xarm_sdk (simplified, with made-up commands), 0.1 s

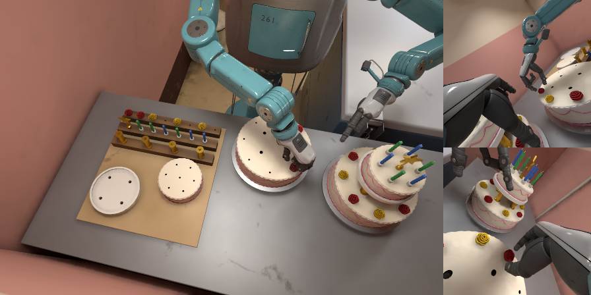R 569 114 138, 0 0 -100, 53 85 0, 19, tips 15 23 124, 15 70 126, 6 44 64. L 462 241 193, 39 -28 -88, -81 35 -47, 71, tips 15 12 123, 15 -104 124, 6 -44 75. Base. Camera 914 -22 842, -44 -10 -89, -22 98 0
right.set_servo_cartesian([569.0, 114.0, 138.2, -180.0, 0.2, 148.0])
right.set_gripper_position(165)
right.move_thumb(14.5, 23.3, 124.5)
right.move_index(14.9, 69.5, 125.6)
right.move_middle(6.3, 44.3, 63.6)
left.set_servo_cartesian([462.2, 240.9, 192.9, -152.1, -5.1, -116.1])
left.set_gripper_position(629)
left.move_thumb(15.3, 12.3, 123.0)
left.move_index(15.4, -103.7, 124.4)
left.move_middle(6.4, -43.8, 74.7)
base.move(0.0, 0.0, 0.0)

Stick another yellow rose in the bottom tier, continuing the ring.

right.set_servo_cartesian([556.8, 81.2, 150.2, -180.0, 0.1, 148.0])
right.set_gripper_position(208)
right.move_thumb(14.6, 19.5, 124.5)
right.move_index(14.9, 73.7, 125.6)
right.move_middle(6.3, 43.3, 72.6)
left.set_servo_cartesian([462.1, 240.4, 193.1, -152.1, -5.1, -116.1])
left.set_gripper_position(630)
left.move_thumb(15.2, 12.0, 123.1)
left.move_index(15.3, -105.7, 124.2)
left.move_middle(6.6, -43.7, 74.6)
base.move(0.0, -0.2, 0.0)
